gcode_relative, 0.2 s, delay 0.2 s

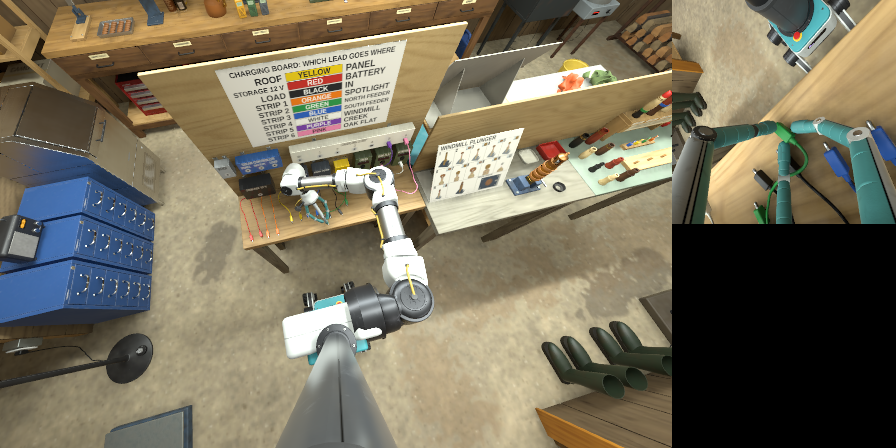R 477 -68 19, -44 -32 -84, 83 21 -51, 20, tips 0 -17 200, 14 8 199, -14 8 199. Base. Camera 40 -18 1050, 36 -9 -93, -24 -97 0

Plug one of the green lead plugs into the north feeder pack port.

G91 G1 X0.0 Y0.0 Z0.0 A0.0 B0.0 C0.0 S15.1
M100 (thumb) 0.0 3.2 -0.3
M100 (index) -3.0 -1.8 -0.9
M100 (middle) 3.2 -1.4 -0.9
